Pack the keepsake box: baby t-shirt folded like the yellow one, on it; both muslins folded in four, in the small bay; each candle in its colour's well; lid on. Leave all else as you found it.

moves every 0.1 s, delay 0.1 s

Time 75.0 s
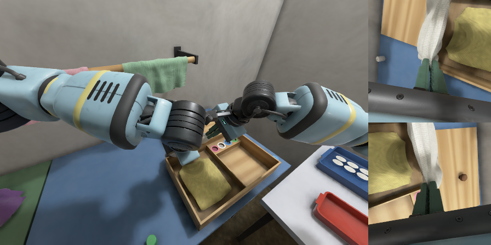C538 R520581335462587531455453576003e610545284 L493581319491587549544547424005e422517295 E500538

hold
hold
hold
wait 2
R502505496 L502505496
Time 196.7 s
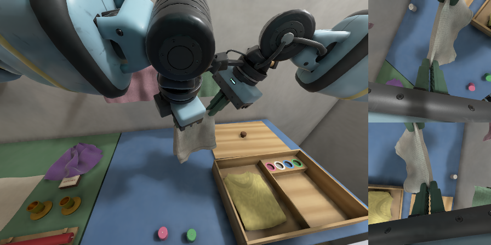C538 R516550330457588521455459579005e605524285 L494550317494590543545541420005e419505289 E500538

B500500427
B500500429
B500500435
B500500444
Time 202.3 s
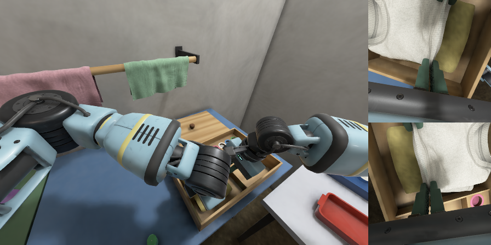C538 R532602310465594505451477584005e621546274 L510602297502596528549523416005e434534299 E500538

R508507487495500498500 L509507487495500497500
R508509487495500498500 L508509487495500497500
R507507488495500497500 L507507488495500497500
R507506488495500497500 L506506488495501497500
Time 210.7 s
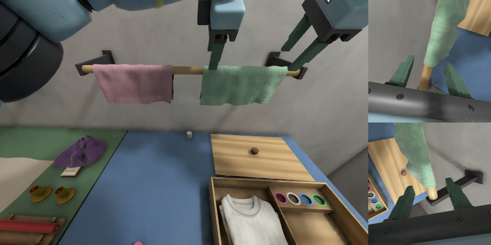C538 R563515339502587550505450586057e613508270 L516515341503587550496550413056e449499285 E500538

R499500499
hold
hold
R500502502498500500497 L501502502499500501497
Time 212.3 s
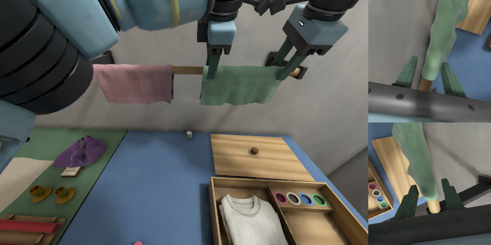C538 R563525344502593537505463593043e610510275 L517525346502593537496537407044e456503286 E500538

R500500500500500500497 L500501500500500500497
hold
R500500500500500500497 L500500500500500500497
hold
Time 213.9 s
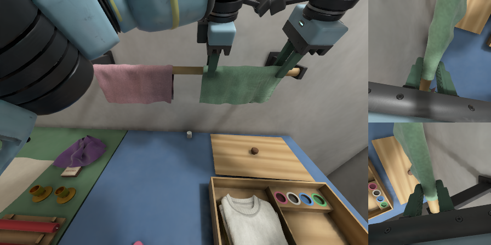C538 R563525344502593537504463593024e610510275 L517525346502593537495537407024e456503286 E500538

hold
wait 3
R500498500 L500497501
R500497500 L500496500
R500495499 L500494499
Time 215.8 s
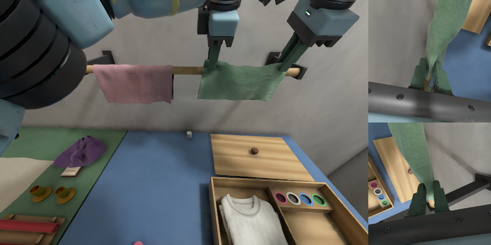C538 R563521343502593538504462593011e609508274 L517521345502593538495538407014e456499284 E500538

R500498499500500500497 L500497499
R500498499 L501498499500500500497
R500497499 L500497499
R500496498 L500496498500500500497
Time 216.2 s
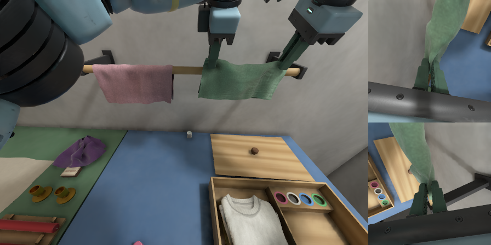C538 R563520342502593538504462593010e609507274 L517520344502593538495538407007e457499283 E500538

R500496498 L500496498
hold
R500499500
L500500500
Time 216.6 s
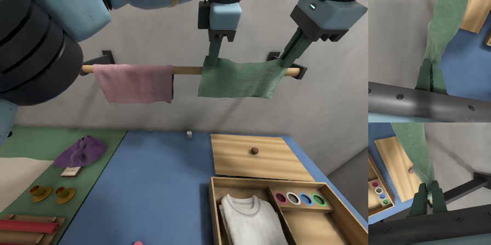C538 R563519342502593538505462593010e609507274 L517519344502593538495538407002e457498283 E500538

hold
hold
hold
hold
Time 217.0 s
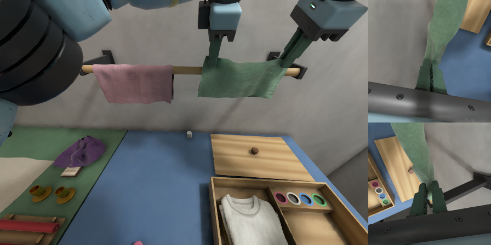C538 R563518342502593538504462593010e609507274 L517519344502593538495538407002e457498283 E500538

hold
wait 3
R500500500500500500495
R500500500500500500495
hold
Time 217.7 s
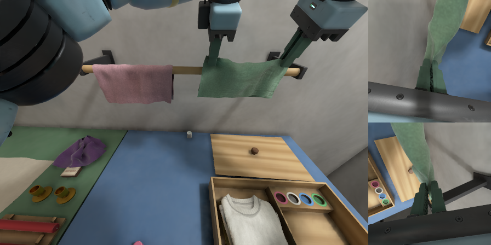C538 R563518342502593538504462593008e609507274 L517519344502593538495538407002e457498283 E500538

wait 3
R499498496502500500500 L499498496502500500500
R497496492504500500500 L497495492504500500500e485491499
R496495489505500500500 L495494489505500499500e479489499
R495496487506500500500 L495496487505500499500e478490499
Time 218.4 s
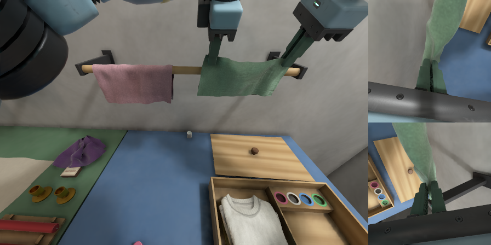C538 R562518339502591541504459591008e610507273 L516517342502591541495541409002e454497283 E500538

R494499485505500500500 L494499485505500500500
R492500482504500500500 L493500482504500500500
R491501479503500500500 L491501479503500500500
R489502477502500500500 L488502477503500500500
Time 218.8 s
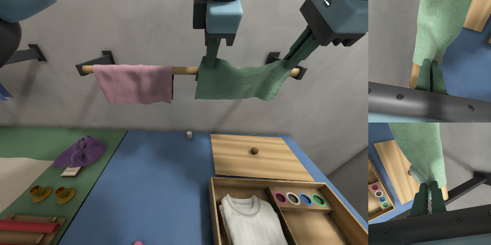C538 R559517332502588548504452588008e613507270 L513517335502588547496547412002e444493282 E500538

R486504477501500500500 L486504477
R484507478 L485507478
R481513479 L482513479e475499498
R479519480499500500500e497498501 L479519480498500500500e472501499
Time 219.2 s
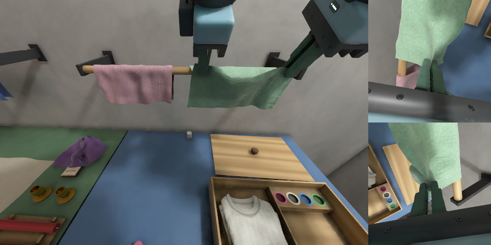C538 R552521322502587549504451587008e615507268 L506521324502587550496550413002e430491281 E500538

R476525483498500500500e496499504 L477524483
R475528487498500500500e492500508 L476528486498500500500
R474529493497499500500 L475530493497500500500
R474528499497499500500 L473529499497500500500
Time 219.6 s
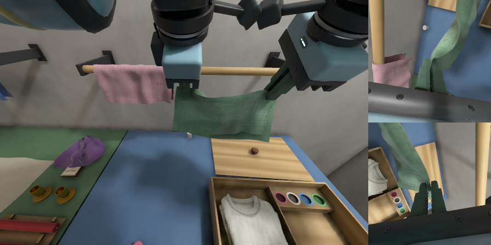C538 R542532316503588547504453588008e611507272 L495532318502588547496547412002e418495282 E500538

R472529503497500501500 L472529503497500500500
R471531504497500501500 L471531504496500500500
R470532505497500500500 L470532505496500501500e472517500
R469533506497500500500 L470533506497500501500
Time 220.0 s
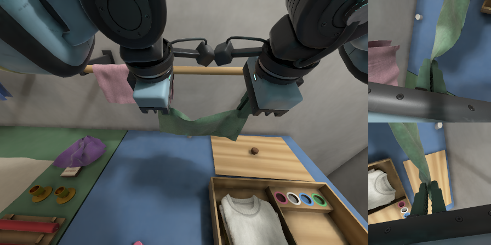C538 R529545317502590543504457590008e603509280 L483545319502590543495543410002e405503283 E500538

R470533507497500500500 L470533506497500500500
R471534507497500500500 L471534507497500500500
R473535507497500501500e478511516 L473535507497500500500
R475535507497500501500 L475535507497499501500
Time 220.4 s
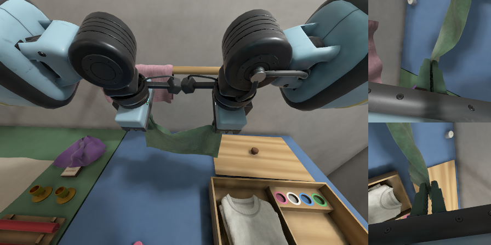C538 R518558319502592539504461592008e594513287 L472558322502592539495539408002e396510283 E500538

R476535509 L476535508497500501500
R476535511499500500500 L476536510498500500500e482519495
R479535511498500500500 L478535511498500500500
R482535510 L482534510
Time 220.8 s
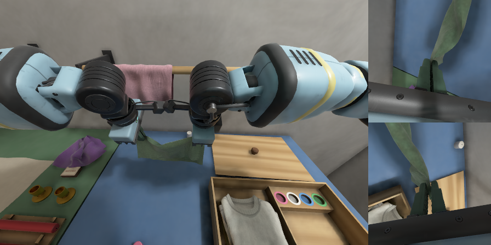C538 R507575324502594535504465593008e582521294 L460575326502594535496535407002e386521281 E500538

R489533507 L489533507499500500500
R494531503499500500500 L494531503
R498528498 L498528498
R499527495e500510502 L499527495e500510502
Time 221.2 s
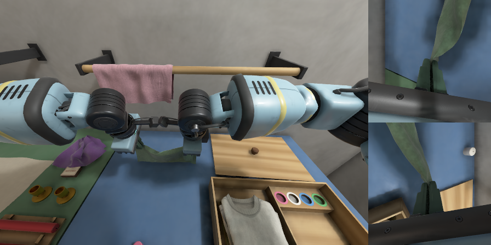C538 R503589325502594534504466594002e578529297 L457588327502594534495534406002e384529281 E500538

R500525492 L500525493
R500523491 L500523490
R500521488 L500521487
R499518486 L499519485
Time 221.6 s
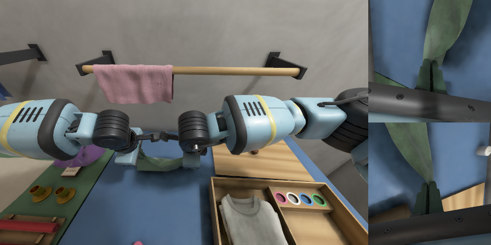C538 R503599321502594534504466594002e578533298 L457599323502594534496534406002e383533282 E500538

R499517483 L499517484
R499516482 L499515483
R499514483 L500514483
R499513484 L499513483
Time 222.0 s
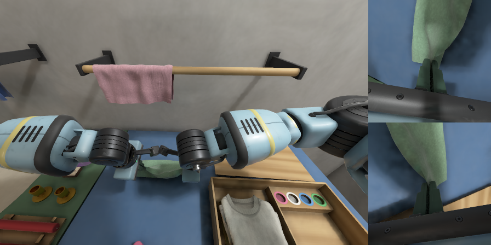C538 R503606314502594534504466594002e577537298 L457606316502594535496535406002e382537281 E500538

R499513484 L499512484e499505499
R499512485 L499511485e498503499
R499510486 L500511486e500505500
R500510486 L499510486e498505499
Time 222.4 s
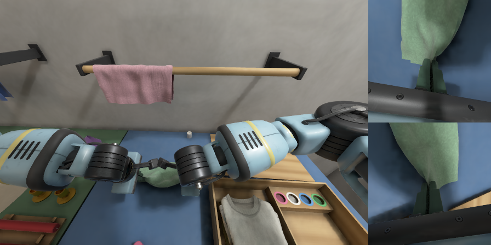C538 R503611307502594534504466594002e576540299 L456611310502594534496534406002e381539281 E500538

R499507487 L499508487
R499508487 L499508487
R499507488 L500506488
R500506489 L500505489
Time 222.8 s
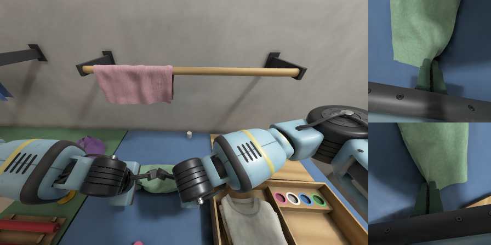C538 R502614302502594534504466594002e574542299 L456614304502594535496535406002e380542280 E500538

R500503493 L500503493
L500501498
hold
hold
R500500500500500500504 L500500500500500500504
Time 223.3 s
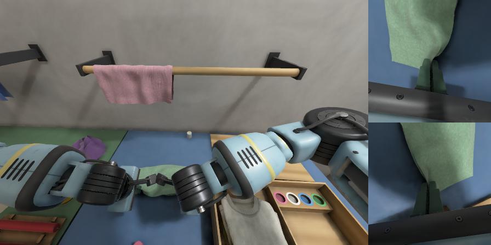C538 R502615300502594534504466594002e574543299 L456615302502594534496534406002e380542280 E500538

hold
R500500500500500500506 L500500500500500500506
hold
R500500500500500500504 L500500500500500500505
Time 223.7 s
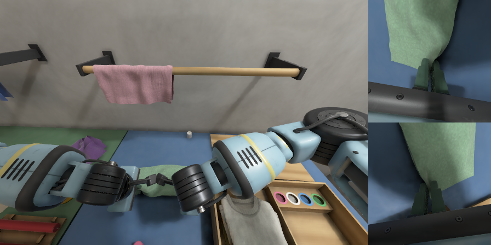C538 R502615300502594534504466594007e574543299 L456615302502594534496534406006e380542280 E500538

hold
R500500499 L500500499
hold
R500499500500500500505 L500499500500500500505
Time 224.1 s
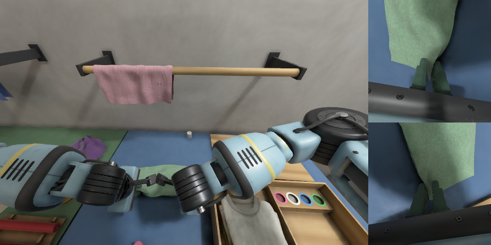C538 R502615300502594534504466594011e574543299 L456615302502594534496534406011e380542280 E500538

R500499500 L500499500
hold
hold
R500500499500500500505 L500500499500500500505
R500499499 L500499499
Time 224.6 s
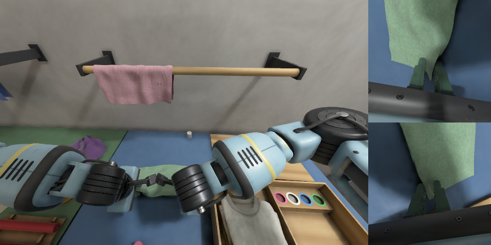C538 R502615300502594534505466594021e574543299 L456615302502594534496534406021e380542280 E500538

R500499499500500500505 L500499499499500500505
R500498499 L500498499
R500496499499500500503 L500496499499500500503
R500493499498500500500 L500493498498500500500
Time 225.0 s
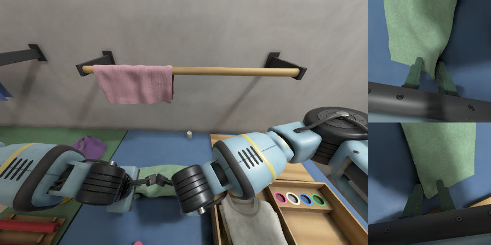C538 R502614299502594534504466594029e574542299 L456614302502594534496534406030e380542280 E500538

R500489499497500500503 L500489498498500500503
R500486498497500500500 L500486498497500500500
R500485498497500501504 L500485498497500500504
R499486498497500501500e503489499 L500486499497501500500
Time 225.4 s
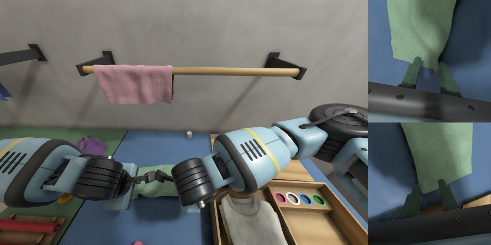C538 R502609299502595530504470595036e575540299 L456609301502595530496530405037e379538279 E500538

R499489497497504502500 L501489500496505500500
R498491496498511503500 L501492504496511500500e496490496
R496493496498515505503 L503494508495516499503e497492496
R494494496498516505500 L505494513495518499500
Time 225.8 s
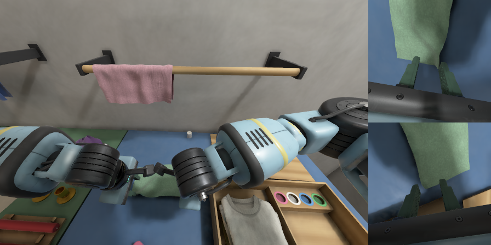C538 R502604297501596526515474595039e575537299 L456604301505597524485525404040e378534278 E500538

R492495495497517505500 L507494516495518499500
R490496494497517506500 L509495519495518500500
R489496494498516506504 L510496520495518500504
R489496494498516505500 L511496520495518499500
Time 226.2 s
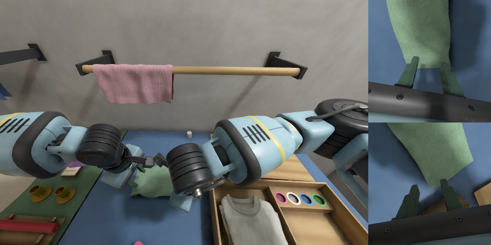C538 R498602295499597523541480589043e573539299 L460602309511598514460518410044e381534280 E500538

R489497495498516505500 L510497519495518499500
R489498497498517506500 L510498518495518499500
R489498498498516506503 L510498514496518499503
R490499499499516505500 L509499510496517500500
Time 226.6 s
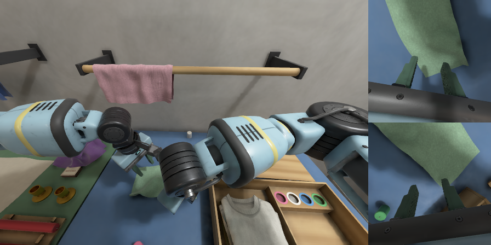C538 R494601293497598521560485578043e570540300 L464601316515599504440512421043e385535283 E500538

R491500500500515504500 L508500508497516500500e514499509
R491501501501515504500 L508501506498516501500
R492502501502515503500 L508502505498515501500
R492503502502514502500 L508503505498514501500
